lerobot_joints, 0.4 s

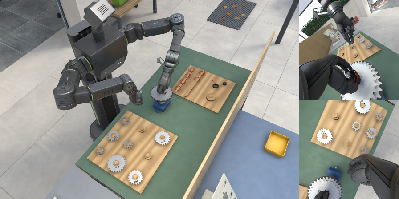R joints 118 42 -111 122 -72 60 -6, 426 -42 197, 14 81 -57, -10 -56 -82, 0, tips 18 57 92, 18 69 105, 4 70 105, -8 27 57, -17 28 51. L joints 102 55 -103 119 106 -46 -12, 438 96 163, -5 -6 -100, -33 94 -4, 37, tips 13 -14 104, 20 -63 106, 5 -64 105, -9 -35 51, -18 -34 47. Torso joints 717. Base. Camera 1067 -626 1259, -45 44 -78, 74 67 -4
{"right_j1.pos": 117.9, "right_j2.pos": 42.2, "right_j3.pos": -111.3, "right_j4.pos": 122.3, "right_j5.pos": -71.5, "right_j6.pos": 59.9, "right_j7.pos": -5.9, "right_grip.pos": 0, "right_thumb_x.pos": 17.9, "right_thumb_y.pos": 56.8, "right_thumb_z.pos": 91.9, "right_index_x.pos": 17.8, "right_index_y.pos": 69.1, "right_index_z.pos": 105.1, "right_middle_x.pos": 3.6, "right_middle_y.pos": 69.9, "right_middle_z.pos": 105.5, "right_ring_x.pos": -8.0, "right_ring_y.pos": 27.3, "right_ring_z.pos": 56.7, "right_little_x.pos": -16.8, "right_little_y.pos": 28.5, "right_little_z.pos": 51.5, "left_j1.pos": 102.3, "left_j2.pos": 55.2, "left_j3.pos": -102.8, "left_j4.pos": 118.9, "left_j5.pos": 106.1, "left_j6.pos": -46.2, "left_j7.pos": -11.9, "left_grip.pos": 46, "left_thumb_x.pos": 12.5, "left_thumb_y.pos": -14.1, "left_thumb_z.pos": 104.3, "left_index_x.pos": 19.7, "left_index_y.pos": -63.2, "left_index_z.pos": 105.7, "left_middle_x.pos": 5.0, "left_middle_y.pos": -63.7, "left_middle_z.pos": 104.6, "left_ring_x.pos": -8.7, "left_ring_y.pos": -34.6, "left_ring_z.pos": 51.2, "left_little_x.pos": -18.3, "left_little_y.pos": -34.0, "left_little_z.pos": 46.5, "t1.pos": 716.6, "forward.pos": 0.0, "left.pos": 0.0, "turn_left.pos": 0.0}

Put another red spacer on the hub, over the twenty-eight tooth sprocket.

{"right_j1.pos": 117.9, "right_j2.pos": 42.2, "right_j3.pos": -111.3, "right_j4.pos": 122.3, "right_j5.pos": -71.5, "right_j6.pos": 59.9, "right_j7.pos": -5.9, "right_grip.pos": 0, "right_thumb_x.pos": 17.3, "right_thumb_y.pos": 56.0, "right_thumb_z.pos": 92.0, "right_index_x.pos": 17.7, "right_index_y.pos": 69.0, "right_index_z.pos": 105.2, "right_middle_x.pos": 3.5, "right_middle_y.pos": 69.7, "right_middle_z.pos": 105.4, "right_ring_x.pos": -7.8, "right_ring_y.pos": 27.0, "right_ring_z.pos": 57.4, "right_little_x.pos": -15.6, "right_little_y.pos": 28.4, "right_little_z.pos": 51.8, "left_j1.pos": 100.3, "left_j2.pos": 55.1, "left_j3.pos": -103.7, "left_j4.pos": 118.8, "left_j5.pos": 104.1, "left_j6.pos": -44.6, "left_j7.pos": -12.1, "left_grip.pos": 27, "left_thumb_x.pos": 12.8, "left_thumb_y.pos": -18.9, "left_thumb_z.pos": 103.7, "left_index_x.pos": 19.7, "left_index_y.pos": -61.4, "left_index_z.pos": 105.4, "left_middle_x.pos": 5.0, "left_middle_y.pos": -61.9, "left_middle_z.pos": 104.2, "left_ring_x.pos": -8.9, "left_ring_y.pos": -34.8, "left_ring_z.pos": 51.0, "left_little_x.pos": -18.0, "left_little_y.pos": -34.0, "left_little_z.pos": 46.6, "t1.pos": 716.6, "forward.pos": 0.0, "left.pos": 0.0, "turn_left.pos": 0.0}
